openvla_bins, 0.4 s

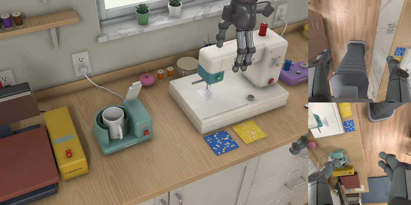R 196 -125 847, -7 75 66, 30 64 -70, 94, tips 0 -58 146, 12 53 147, -12 53 147. L 313 137 606, 2 75 66, -41 -60 69, 126, tips 0 75 145, 12 -74 147, -12 -74 147. Camera 958, -2 -75 -66

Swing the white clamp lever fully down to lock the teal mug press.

72 117 177 126 134 162 133 128 136 128 128 116 128 128 116 128 128 128 128 128 128 128 255 128 128 128 128 128 128 128 128 128
